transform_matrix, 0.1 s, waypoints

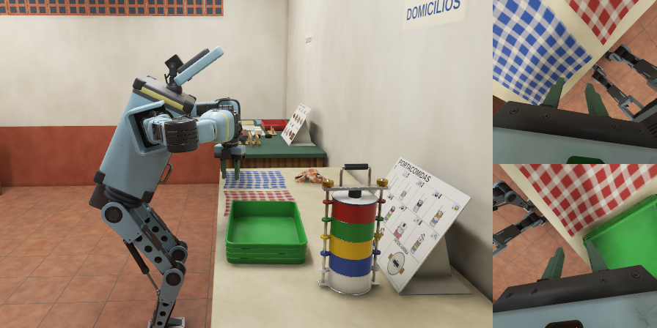R 336 -296 158, 1 1 -100, 89 -45 0, 42. L 344 90 146, 2 -2 -100, -91 -42 -1, 42. Base. Camera 264 -1730 580, 9 96 -25, 100 -9 0
right matrix: 0.452 0.892 0.009 0.336 0.892 -0.452 0.013 -0.296 0.016 0.002 -1.000 0.158; gripper: 0.042
left matrix: 0.422 -0.907 0.021 0.344 -0.907 -0.422 -0.016 0.090 0.024 -0.013 -1.000 0.146; gripper: 0.042
base: 0.000 0.000 0.000

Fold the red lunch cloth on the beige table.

right matrix: 0.186 0.982 -0.004 0.334 0.982 -0.186 0.005 -0.289 0.005 -0.005 -1.000 0.113
left matrix: 0.111 -0.994 0.005 0.351 -0.994 -0.111 -0.009 -0.001 0.009 -0.004 -1.000 0.112
